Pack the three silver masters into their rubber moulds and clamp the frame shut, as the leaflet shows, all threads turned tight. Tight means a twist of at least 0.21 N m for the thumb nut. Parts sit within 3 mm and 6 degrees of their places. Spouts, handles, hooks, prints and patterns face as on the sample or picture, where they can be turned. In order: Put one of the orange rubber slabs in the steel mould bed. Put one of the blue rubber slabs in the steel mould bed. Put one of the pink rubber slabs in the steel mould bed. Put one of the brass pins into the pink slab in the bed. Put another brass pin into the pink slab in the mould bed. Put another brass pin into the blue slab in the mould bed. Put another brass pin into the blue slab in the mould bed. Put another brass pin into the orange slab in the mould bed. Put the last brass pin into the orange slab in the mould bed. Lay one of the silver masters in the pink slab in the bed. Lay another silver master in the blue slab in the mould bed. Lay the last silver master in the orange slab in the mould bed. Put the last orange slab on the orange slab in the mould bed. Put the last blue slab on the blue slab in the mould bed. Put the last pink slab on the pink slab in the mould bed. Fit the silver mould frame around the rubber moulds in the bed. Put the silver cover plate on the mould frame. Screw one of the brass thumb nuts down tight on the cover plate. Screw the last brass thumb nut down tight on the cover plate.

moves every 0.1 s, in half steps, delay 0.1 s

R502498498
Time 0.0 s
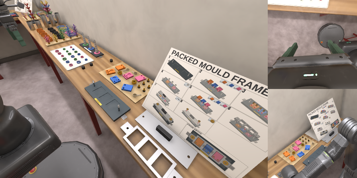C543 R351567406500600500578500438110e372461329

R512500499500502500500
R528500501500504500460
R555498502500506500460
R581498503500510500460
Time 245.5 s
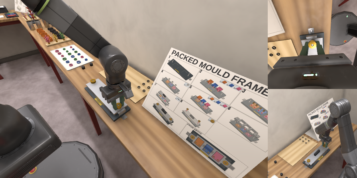C543 R486607335500600500418500442027e435471326

R500498498500602500500
R498498500500582500500
R498498500500542500500
hold
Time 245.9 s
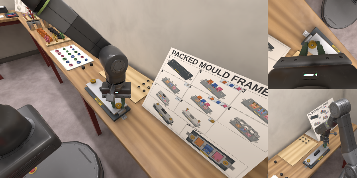C543 R485607335500600500400500502030e436471326

hold
R500500500500502500510
R500500500500502500508
hold
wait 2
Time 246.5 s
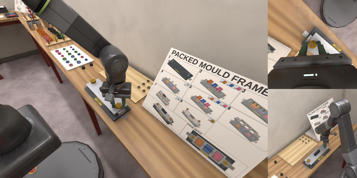C543 R486607335500600500400500504039e436471326

hold
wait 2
R498482498
R496460498502500498540
R491436495502500498540
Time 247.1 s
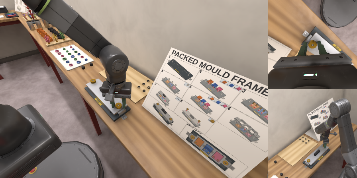C543 R486606335499600500400499504037e435471326

R485418488500500500540
R475416479500500500540
R469424471500500500529
R471446473
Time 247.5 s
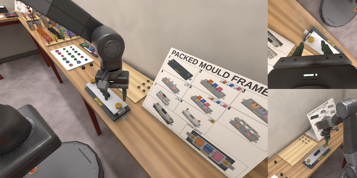C543 R483590332501600501400501504073e422463318

R478470480
R489488491
R496496496
hold
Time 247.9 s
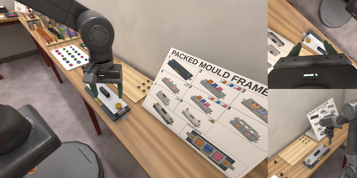C543 R478582328500600501400500504081e413460313

hold
hold
hold
hold
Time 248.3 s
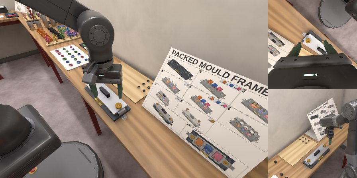C543 R478582328500600500400500504081e413460312

hold
hold
hold
hold
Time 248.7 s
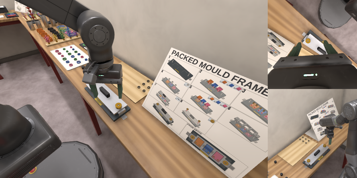C543 R478582328500600500400500504081e413460313

done
